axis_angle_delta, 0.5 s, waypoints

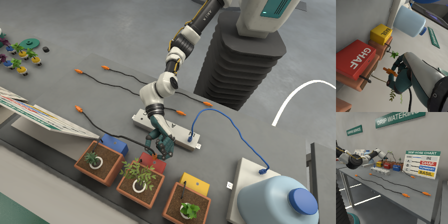R 669 -421 150, 91 -33 -26, 33 94 -4, 4, tips 18 33 106, 18 59 108, 7 45 62, -10 43 56, -22 42 51. Base. Camera 834 -410 681, -55 3 -83, -8 99 9

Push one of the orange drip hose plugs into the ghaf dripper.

position: -0.1 0.1 0.0; rotation: 0.66 0.75 -0.06 0.4; gripper: 0.0; thumb: -0.1 0.5 -0.3; index: 0.1 -0.6 -0.3; middle: 0.0 0.0 0.0; ring: 0.0 -0.1 0.0; little: 0.0 0.0 0.0
base: 0.0 -0.1 -0.1
